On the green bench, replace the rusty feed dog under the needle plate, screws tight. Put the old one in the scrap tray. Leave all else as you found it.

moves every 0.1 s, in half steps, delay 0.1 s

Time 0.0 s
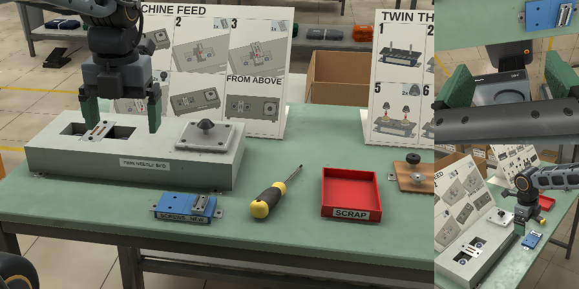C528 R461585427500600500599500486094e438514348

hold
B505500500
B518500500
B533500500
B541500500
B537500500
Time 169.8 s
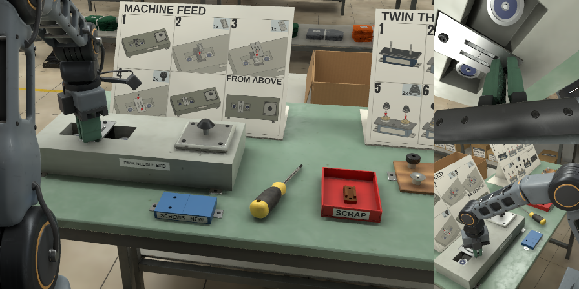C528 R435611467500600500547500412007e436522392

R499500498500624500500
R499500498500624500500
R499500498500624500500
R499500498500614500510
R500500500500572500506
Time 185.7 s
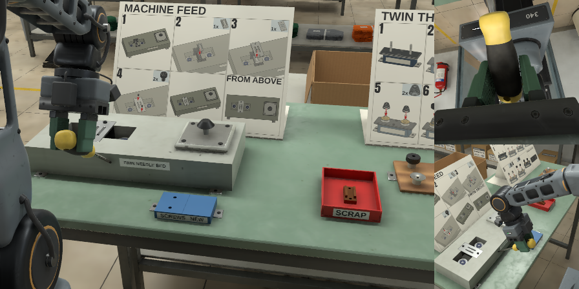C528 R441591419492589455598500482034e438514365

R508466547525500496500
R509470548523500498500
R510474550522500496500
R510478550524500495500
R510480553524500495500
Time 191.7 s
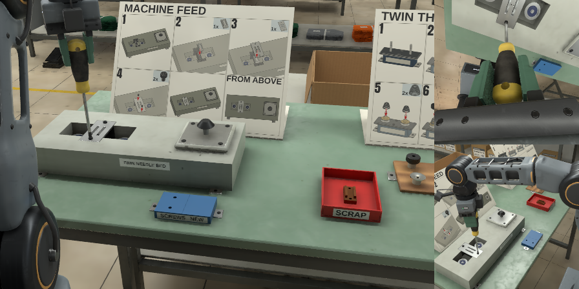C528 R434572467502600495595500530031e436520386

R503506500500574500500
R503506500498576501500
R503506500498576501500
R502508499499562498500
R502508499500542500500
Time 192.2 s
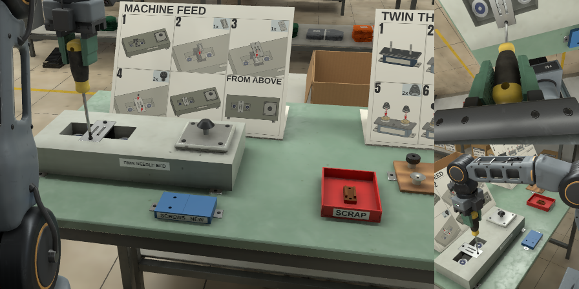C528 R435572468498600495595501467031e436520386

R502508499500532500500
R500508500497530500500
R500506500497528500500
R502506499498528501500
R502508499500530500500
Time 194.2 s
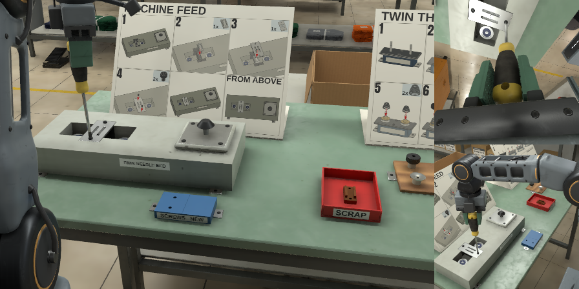C528 R435572467494600498531500405031e437518383

hold
hold
hold
R500484503
R501470504500496500500
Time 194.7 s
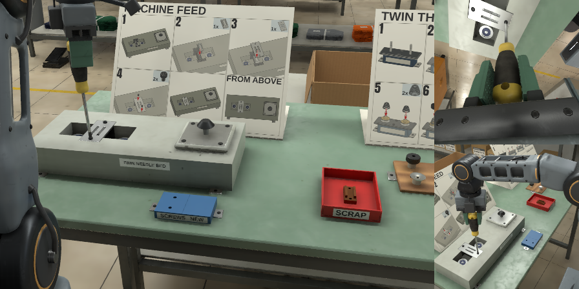C528 R435571467494600498536501407031e437518383

R500472510500474500500
R501486514500450500500
R503498520500432500500
R504500525500424500500
R504500525500420500500
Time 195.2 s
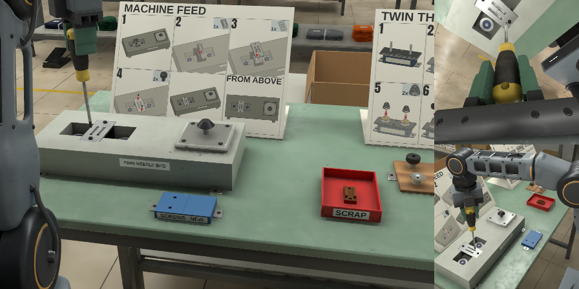C528 R436567470495600496568501427031e437520387

R503500528500418500500
R502500526500418500500
R502502526500418500500
R502500526500420500500
R503500528499420498500
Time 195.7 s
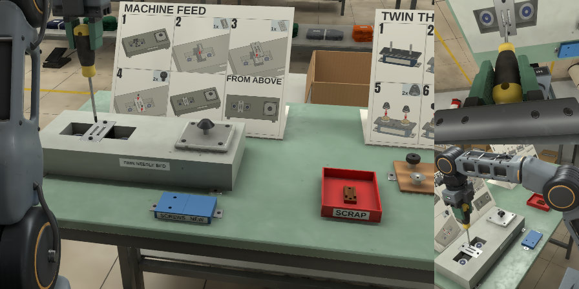C528 R436567477499600494600500492031e437524395

R503500528500418500500
R503502528500418500500
R502500526500420500500
R501502524500424500500
R502508519500444500500
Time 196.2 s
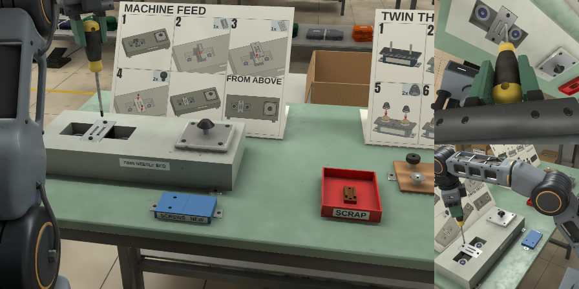C528 R437567484504600495580500560031e436530403

R503514510500468500500
R501510504500486500500
hold
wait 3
R500500497
R502504496
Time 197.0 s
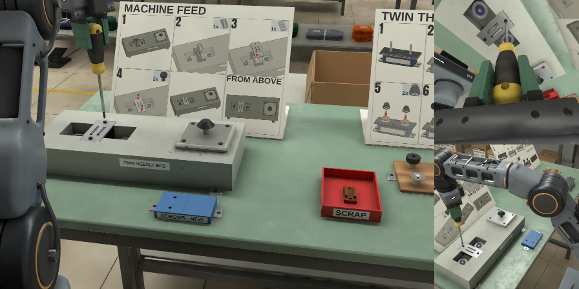C528 R437569486505600495565500576031e436531405

R502508496
R502508499
R500508500
R500510500
R500510500
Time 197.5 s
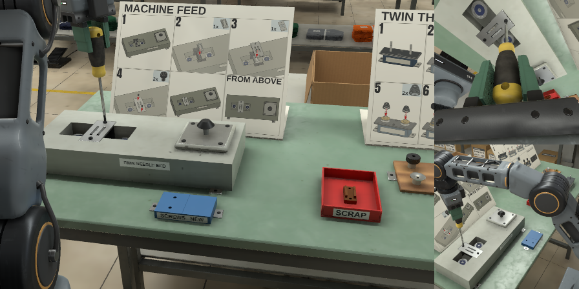C528 R437571486505600495565500576031e436530404

R500498500
hold
hold
hold
hold
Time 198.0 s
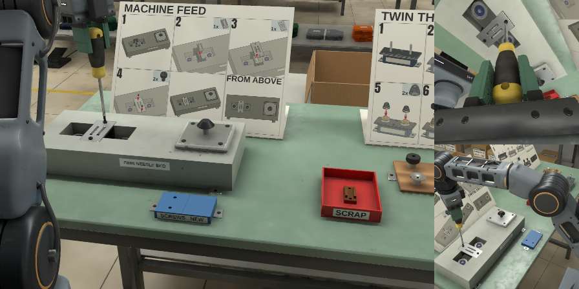C528 R437571486505600496565500576031e436531404

R500500500
hold
R502504499
R502508499500504500500
R502510499499528498500
R503510500499556498500
R504510502497570500500
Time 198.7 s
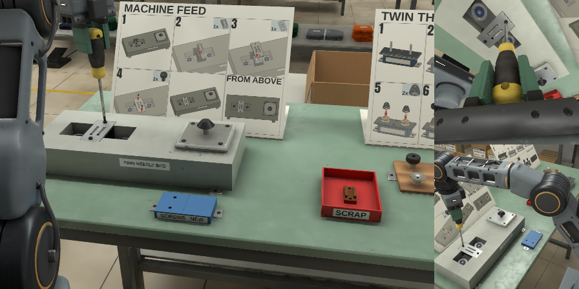C528 R437571486505600496570499571031e436530404

R504508502497572500500
R503506500499574498500
R503508500499574498500
R504508499499574498500
R504508502497574500500
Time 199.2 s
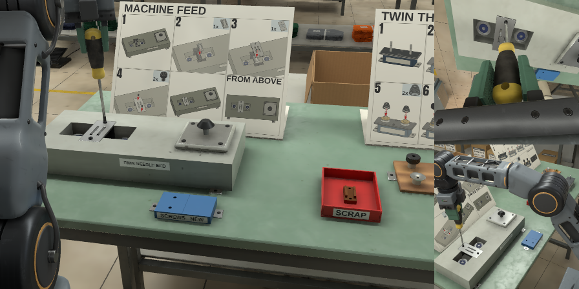C528 R438572486501600494599500515031e437531405

R504508499497576500500
R504508499497574500500
R503508498499558498500
R502508499497540500500
R502510499497530500500
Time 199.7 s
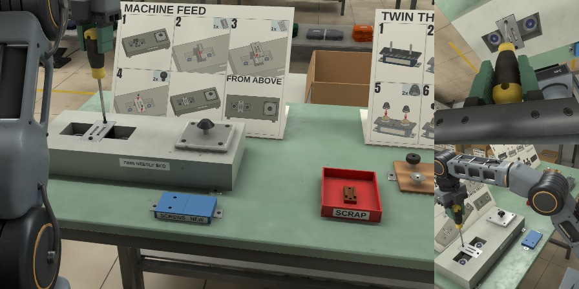C528 R439572486497600494591500458031e438531405

R502510499497528500500
R502508499497530500500
R502508499497530500500
R502510499497530500500
R502510499497530500500
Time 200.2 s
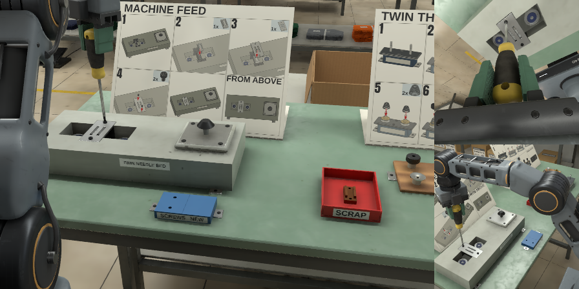C528 R439572486496600495579500439031e438531405

R502508499497530500500
R502508499497530500500
R502508499497530500500
R502510499497530500500
R502508499497530500500
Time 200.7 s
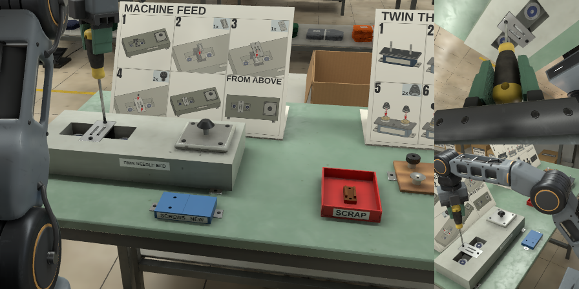C528 R439572486495600496564500423031e438530404

R502508499497530500500
R502510499497532500500
R502510499497532500500
R502510499497532500500
R502508499497530500500
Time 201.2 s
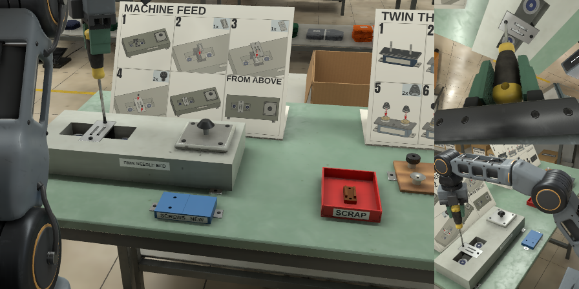C528 R439572486494600497546500411031e438530403

R502510499497532500500
R500500500500498500500
hold
hold
hold
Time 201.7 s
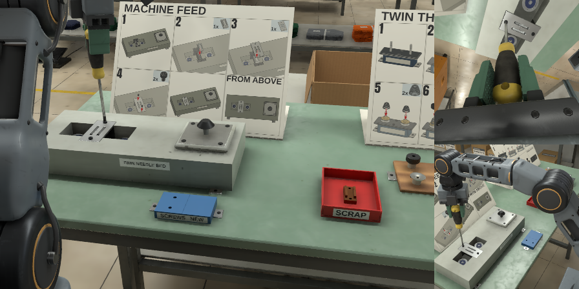C528 R439572486493600498540500408031e439529403

hold
R501480502
R506460498
R520450490503496498500
R540456480505492494500
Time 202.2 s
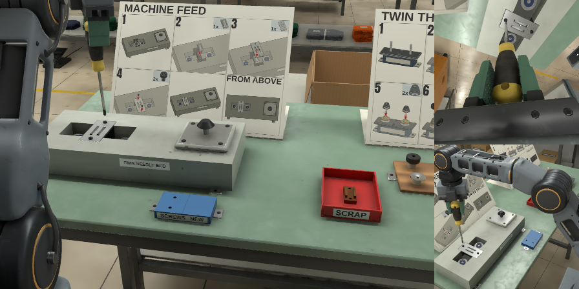C528 R440566485494600498540501408031e439530403

R567474470509488488500
R589496458512484486500
R597510452514480485500
R598512451515480484500
R597512452514482482500
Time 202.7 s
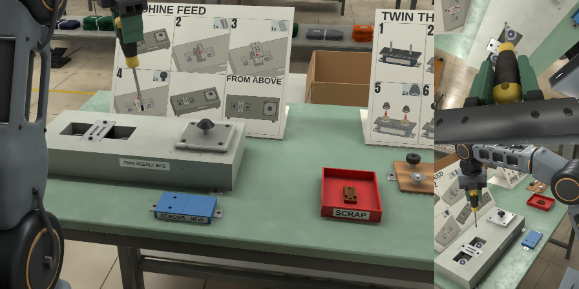C528 R460563476504600508552505415031e442522391

R598512454514482482500
R598512454512482483500
R598512454514480485500
R597512452514480485500
R597512452514482482500
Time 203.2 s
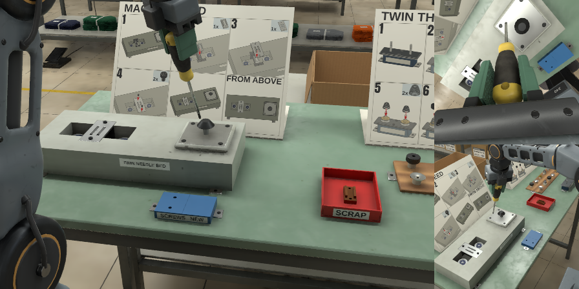C528 R486567464516596522567506426031e445516376

R596512455514482482500
R598512454515482484500
R598510454514482485500
R598512454514482482500
R594516455514482482500
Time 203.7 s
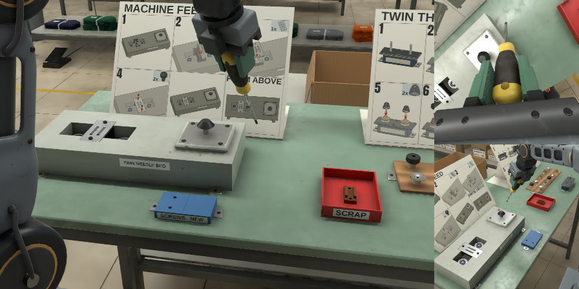C528 R511570452525589538579504439031e446515367

R588524457515482484500
R570538467510486487500
R549554478507492492500
R526566488502496496500
R511566494
